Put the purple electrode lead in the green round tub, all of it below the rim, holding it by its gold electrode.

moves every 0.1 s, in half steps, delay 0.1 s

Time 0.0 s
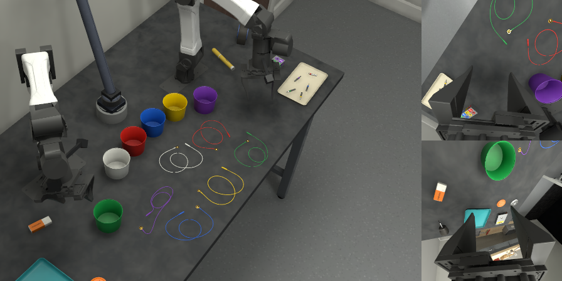C550 R448832467525590465595470492075 L577844585511597478401511498075

hold
R507498500498496499500
R520498502494488498486
R545500505486474500500
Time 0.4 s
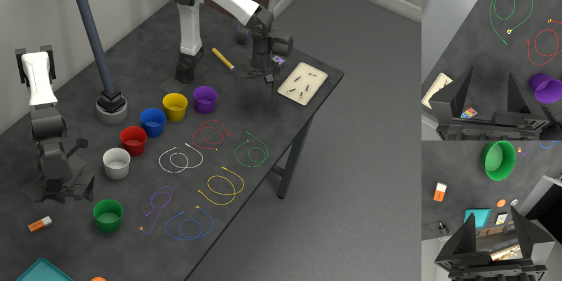C550 R449832467526590465595470492075 L577844585511597478401511498075

R575506509479458502479
R598520514478448507500
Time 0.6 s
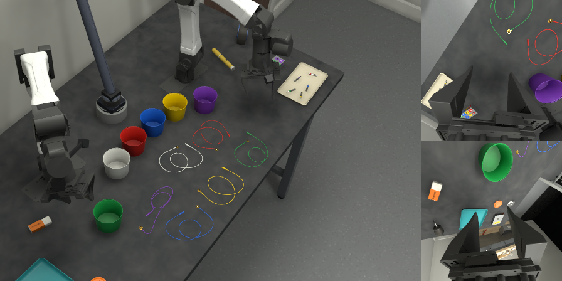C550 R452832467528589463595469500061 L577844585511597478401511498075

R613538514482446514485
R614558515493448524500
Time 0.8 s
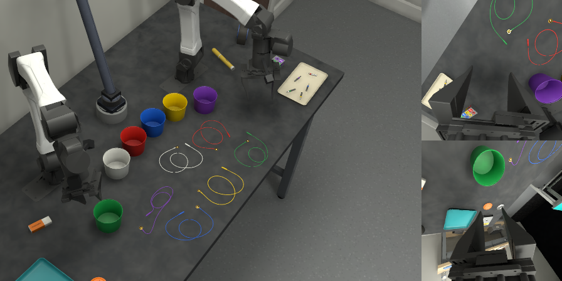C550 R461833468533586462594471518040 L577844585511597478401511498075

R607576515503452534500
R593584515514456539500
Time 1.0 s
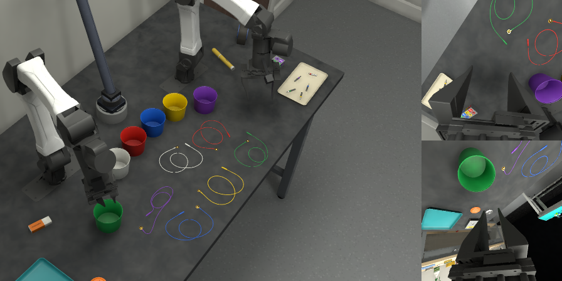C550 R472838469534587464592479534026 L577844585511597478401511498075

R578586511524464542500
R557578509528472540500
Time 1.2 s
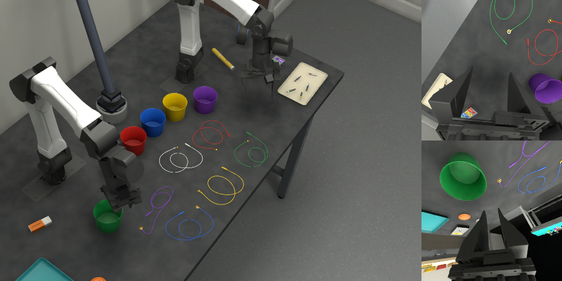C550 R481846471527592472588488546026 L577844585511597478401511498075

R540568506530480536500
R521552505525488530500
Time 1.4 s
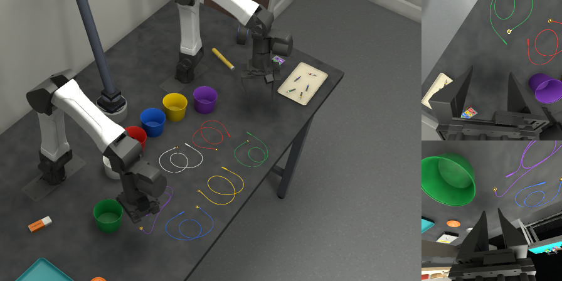C550 R487853471517597482584495554026 L577844585511597478401511498075

R512538504521492522500
R504522505512496514500
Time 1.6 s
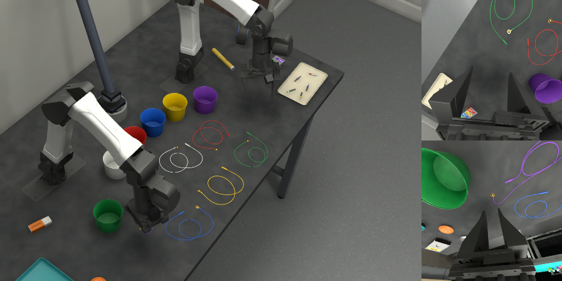C550 R490858471508599491582498557026 L577844585511597478401511498075

hold
hold
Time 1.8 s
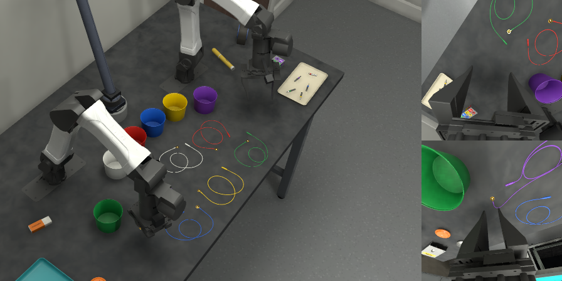C550 R490861472503600496581500558026 L577844585511597478401511498075

R503504502
R502516504505500503500
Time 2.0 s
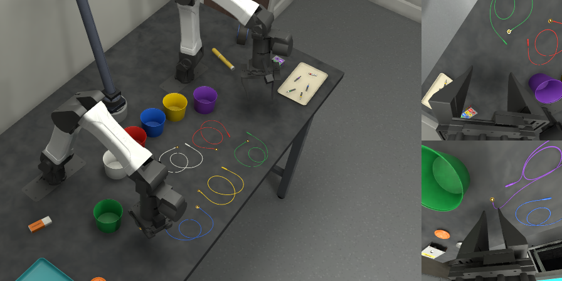C550 R490861472502600496581500558026 L577844585511597478401511498075

R500530507508500506500
R497542510510500507500
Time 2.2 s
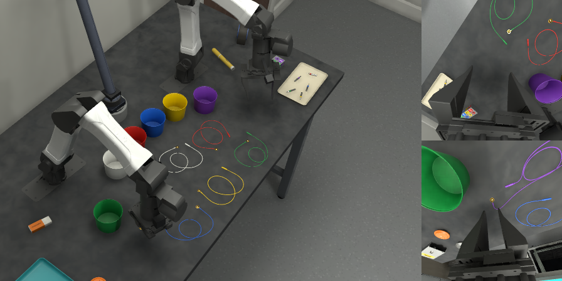C550 R490862472502600497581500558026 L577844585511597478401511498075

R496544512508500506500
R497540510
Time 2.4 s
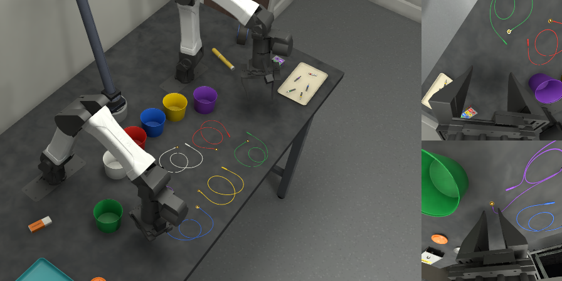C550 R490865472499600500581501558026 L577844585511597478401511498075

R497532505503500502500
R499524504503500502500
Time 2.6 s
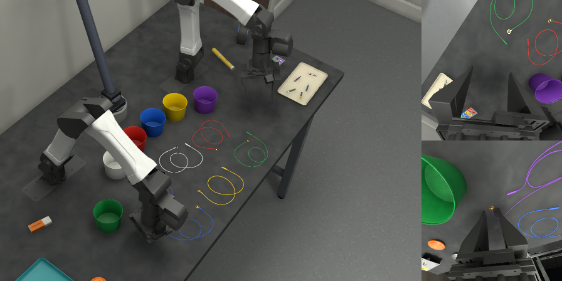C550 R489869473498600502581501558026 L577844585511597478401511498075

R501520506
R499522504
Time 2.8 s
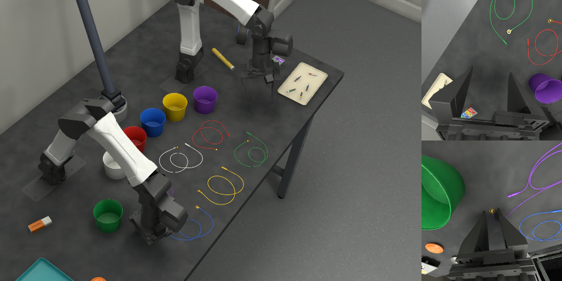C550 R489870474498600502581500558025 L577844585511597478401511498075

R500524503502500501497
hold
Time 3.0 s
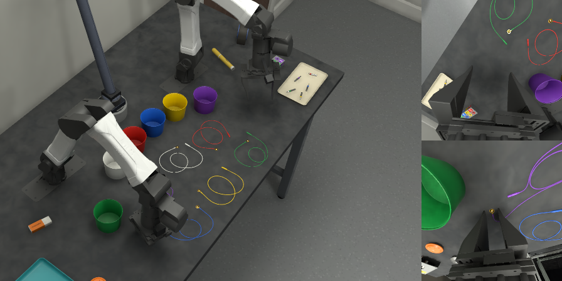C550 R489870473498600502581501558026 L577844585511597478401511498075

R498526503
R498526503502500504497
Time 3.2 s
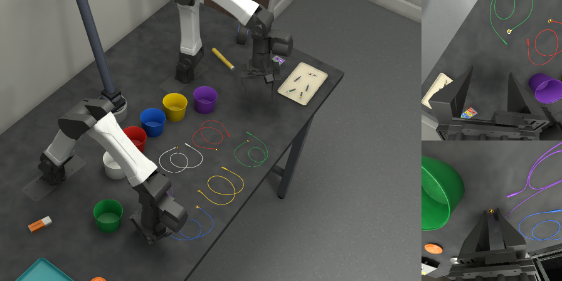C550 R490870473498600502581500558022 L577844585511597478401511498075

hold
R496526502502500504497
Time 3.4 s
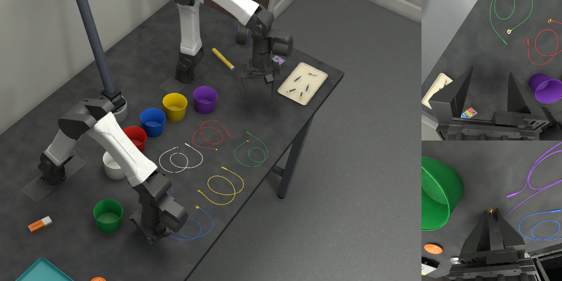C550 R490871474498600502581500558020 L577844585511597478401511498075

hold
R498526503500500503497
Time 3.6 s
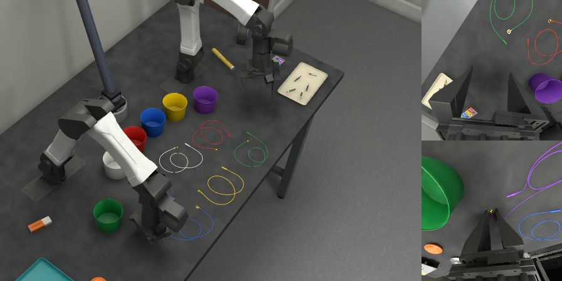C550 R490870474499600502581500558018 L577844585511597478401511498075

hold
R496526502502500504497
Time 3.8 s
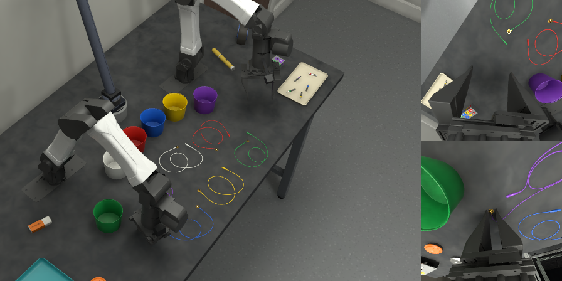C550 R490870474499600502581500558016 L577844585511597478401511498075

hold
R498526503502500504497
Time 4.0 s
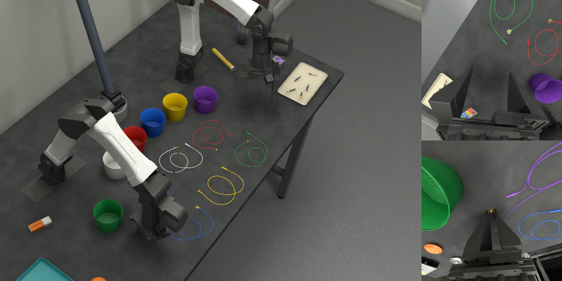C550 R490871474499600502581500558013 L577844585511597478401511498075

hold
R498524503500500503497
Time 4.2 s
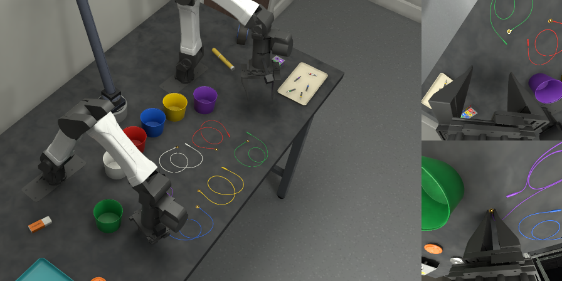C550 R490871474499600502581500558011 L577844585511597478401511498075

hold
R496528502502500504497
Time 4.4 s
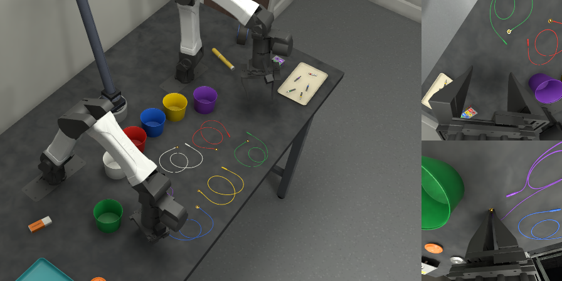C550 R490870474499600502581500558006 L577844585511597478401511498075

hold
hold
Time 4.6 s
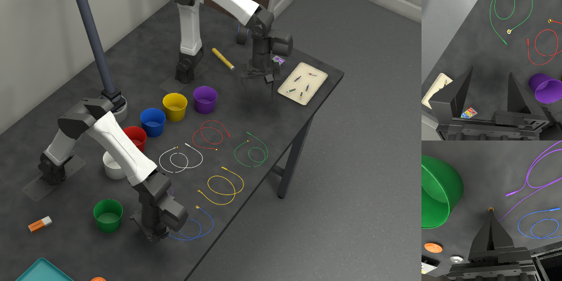C550 R490870473499600502581499558000 L577844585511597478401511498075

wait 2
R495516504
R495502504502500504524
R493490503
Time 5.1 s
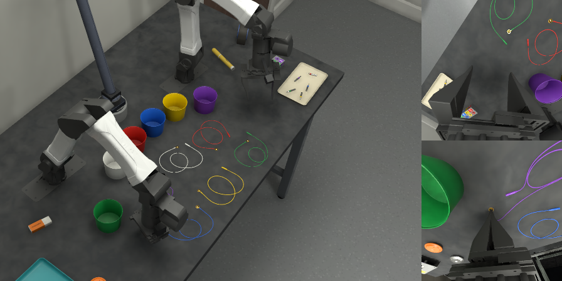C550 R490870473499600502581499558000 L577844585511597478401511498075

R498482503
R503480500
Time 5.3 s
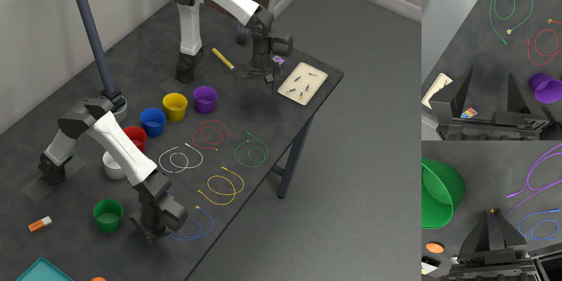C550 R489869474497600503581500558024 L577844585511597478401511498075

R503484495
R504488498
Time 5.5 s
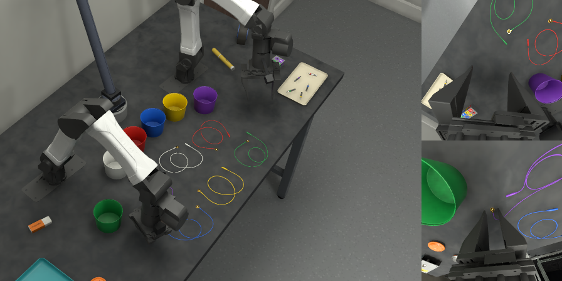C550 R489868474497600503581500558024 L577844585511597478401511498075

hold
hold
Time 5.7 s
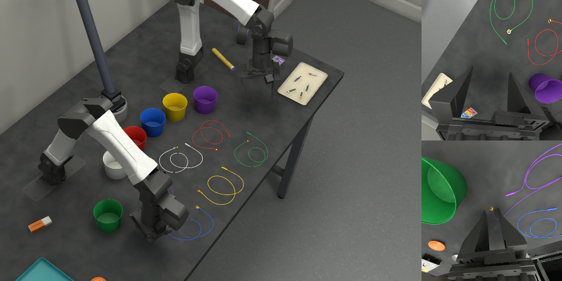C550 R489867474497600503581500558024 L577844585511597478401511498075

R504506498496500499500
R503520500494500498500
R500530500
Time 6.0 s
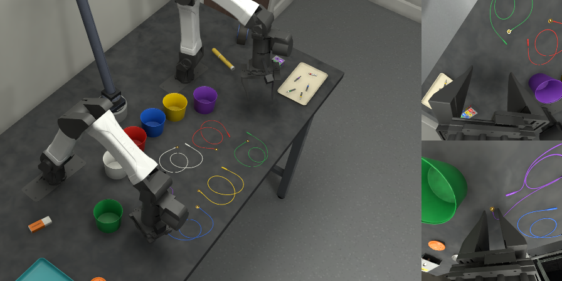C550 R489867474497600503581501558024 L577844585511597478401511498075

R496534502496500499500
R499530502
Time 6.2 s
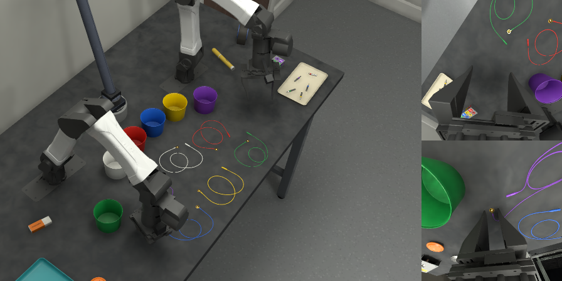C550 R489870474498600501581501558024 L577844585511597478401511498075

R497534500
R497534500
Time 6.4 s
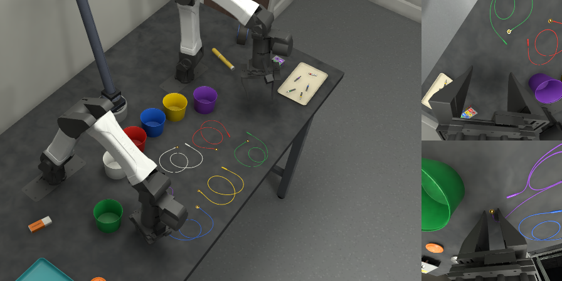C550 R489871474498600500581501558024 L577844585511597478401511498075

hold
R498534503
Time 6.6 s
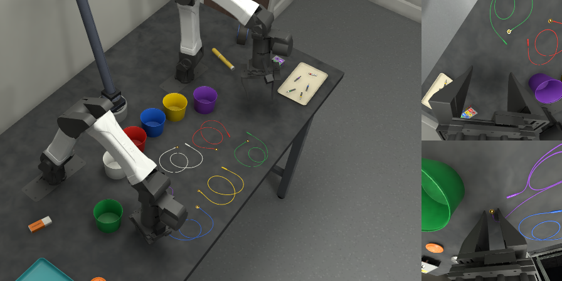C550 R489871474499600500581501558024 L577844585511597478401511498075

hold
R497534500500500503497
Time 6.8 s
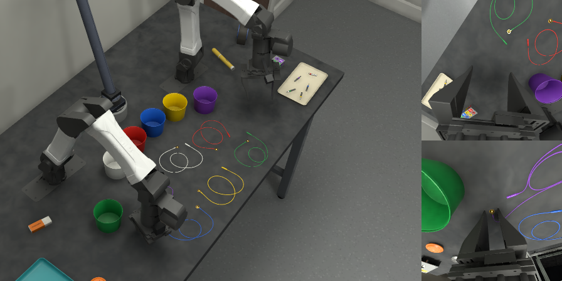C550 R489871474499600499581501559024 L577844585511597478401511498075

hold
hold
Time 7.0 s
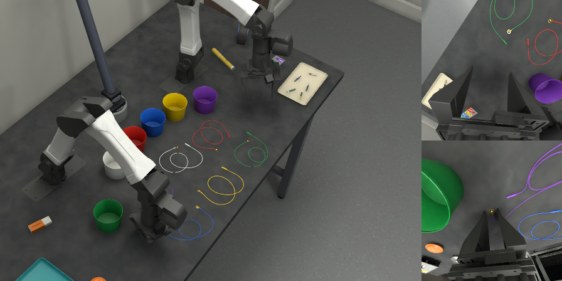C550 R490871474500600500581500558022 L577844585511597478401511498075

R496534502499500504497
hold
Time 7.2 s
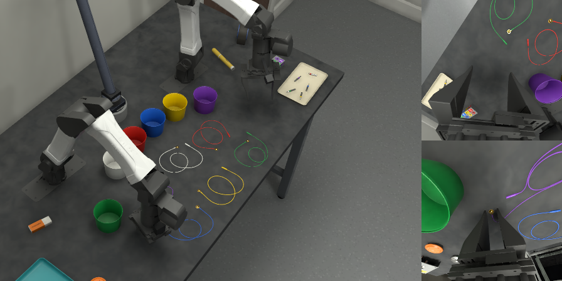C550 R490871474500600500581500558020 L577844585511597478401511498075

R496534499499500504497
hold
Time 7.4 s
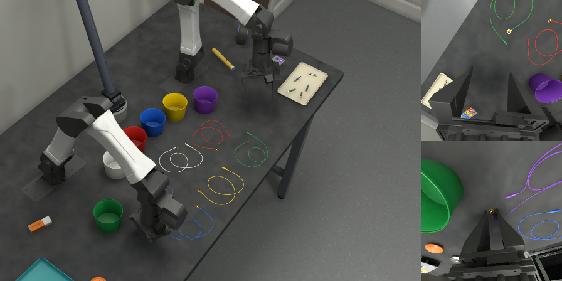C550 R490871474500600500581500558018 L577844585511597478401511498075

R494534501501500506497
hold
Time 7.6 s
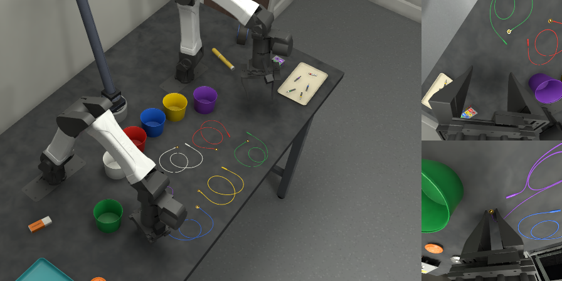C550 R490871474500600500581500558015 L577844585511597478401511498075

R496534502499500504497
hold
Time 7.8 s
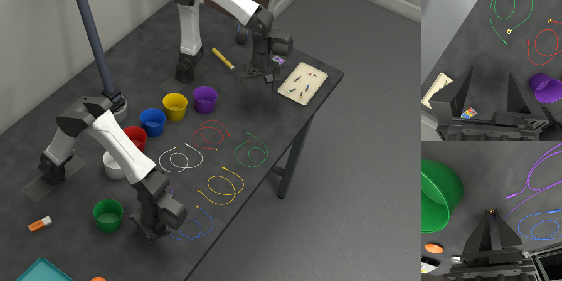C550 R490871474500600500581500558013 L577844585511597478401511498075

R494534501501500506497
hold
